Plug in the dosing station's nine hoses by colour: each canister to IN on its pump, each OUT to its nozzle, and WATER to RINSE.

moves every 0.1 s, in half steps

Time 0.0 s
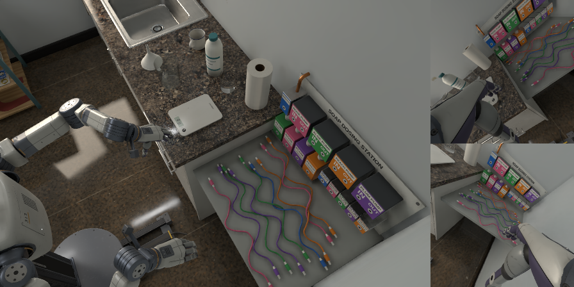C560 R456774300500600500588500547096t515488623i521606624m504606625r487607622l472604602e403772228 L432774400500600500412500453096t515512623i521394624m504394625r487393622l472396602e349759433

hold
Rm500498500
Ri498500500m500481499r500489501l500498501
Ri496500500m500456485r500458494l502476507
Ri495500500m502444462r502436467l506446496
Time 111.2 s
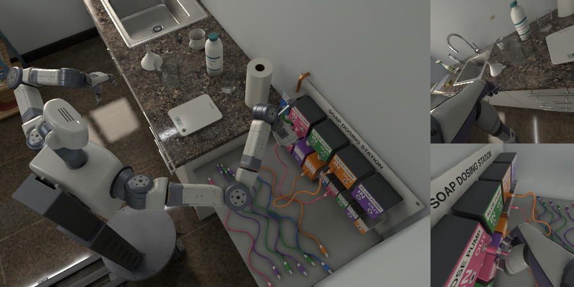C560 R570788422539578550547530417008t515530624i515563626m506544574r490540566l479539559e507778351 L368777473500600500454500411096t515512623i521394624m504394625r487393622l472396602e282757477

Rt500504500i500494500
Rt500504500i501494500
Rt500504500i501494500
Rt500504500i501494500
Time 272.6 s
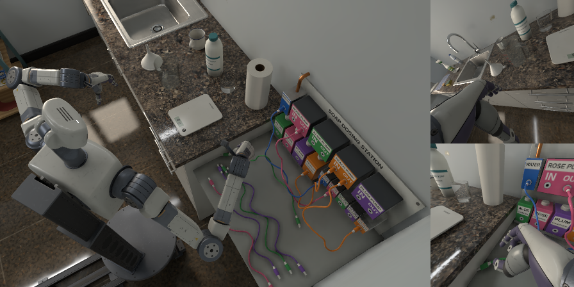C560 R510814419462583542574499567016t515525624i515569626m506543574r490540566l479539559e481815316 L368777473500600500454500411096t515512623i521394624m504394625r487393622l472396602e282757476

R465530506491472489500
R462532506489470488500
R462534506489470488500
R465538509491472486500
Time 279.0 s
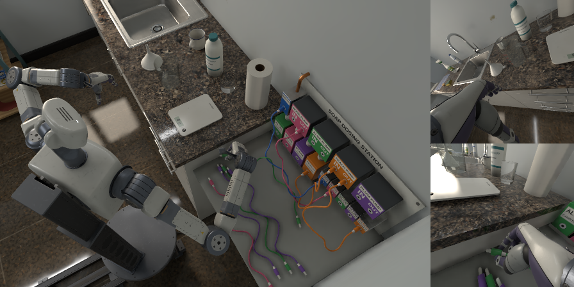C560 R501829420453588511529504596003t515533624i516558625m507544569r490540561l479540555e487810319 L368777473500600500454500411096t515512623i521394624m504394625r487393622l472396602e282757476

R522430466485538535500t503520493m500500497l500500498
R513446477485544535500m500500497r500501497l500500498
R502464486485548529500
R498474490486552525500m500500497r500501498l500501498
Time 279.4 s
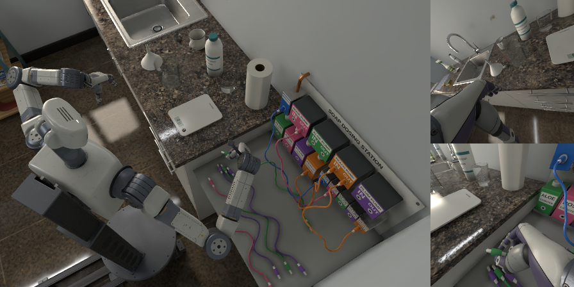C560 R502819416439577520554522581003t515533624i516558625m507544566r490541558l479541553e488805315 L368777473500600500454500411096t515512623i521394624m504394625r487393622l472396602e282757476

R493488493484554521500
R493496496485554519500m500500497r499501498
R493504499485554516500
R492508500485556514500
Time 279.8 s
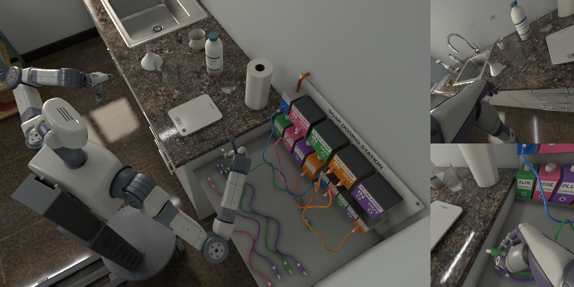C560 R501818416440572536576537552003t515533624i516558625m507544563r490542556l478541551e486805312 L368777473500600500454500411096t515512623i521394624m504394625r487393622l472396602e282757476

R493514502485556511500
R496518502488556508500
R500522503489556506500
R504522504489558506500
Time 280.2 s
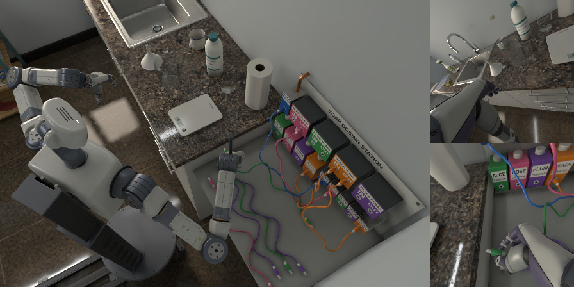C560 R501821417452572549587544521003t515533624i516558625m507544563r490542556l478542551e485806311 L368777473500600500454500411096t515512623i521394624m504394625r487393622l472396602e282757476

R509522508490560505500
R515522511492560503500
R521524513494558500500
R528524517496560499500
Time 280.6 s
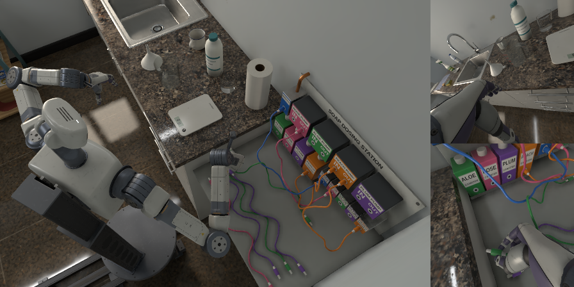C560 R505826419476575562586546477003t515533624i516558625m507544563r490542556l478542551e487807316 L368777473500600500454500411096t515512623i521394624m504394625r487393622l472396602e282757476

R537522522499560499500
R547520529501560499500
R560520538503560497500
R572518548504560496500
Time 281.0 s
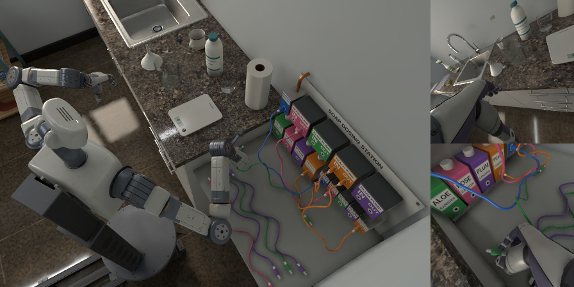C560 R517830426505574567569546444003t515533624i516558625m507544563r490542556l478542551e488813329 L368777473500600500454500411096t515512623i521394624m504394625r487393622l472396602e282757476

R587514559507556493500e503522599
R599512567509552492500e503512605
R607508569512546492500e502504603
R604504566512538492500e500496599
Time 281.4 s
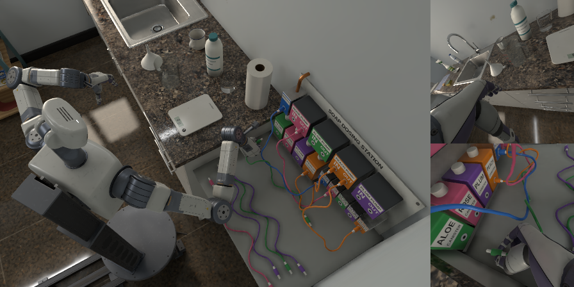C560 R539832439531569565549547426003t515533624i516558625m507544563r490542556l478541551e489816350 L368777473500600500454500411096t515512623i521394624m504394625r487393622l472396602e282757476

R590502556508526494500e503488581
R569502543504514496500
R541500523
hold
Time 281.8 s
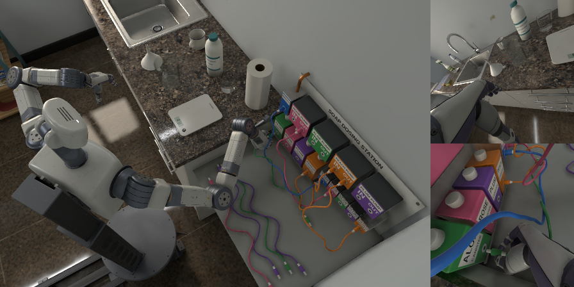C560 R551832446539567563543548423003t515533624i516558625m507544563r490542556l478541551e490814363 L368777473500600500454500411096t515512623i521394624m504394625r487393622l472396602e282757476

hold
hold
hold
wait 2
R503502500503506497500
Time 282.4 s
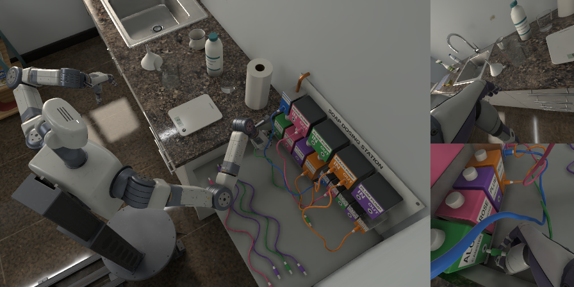C560 R551832446539566564543548424003t515533624i516558625m507544563r490542556l478541551e490814363 L368777473500600500454500411096t515512623i521394624m504394625r487393622l472396602e282757476

R506502500503510494500
R507502501503508494500
R509500502
R509500505
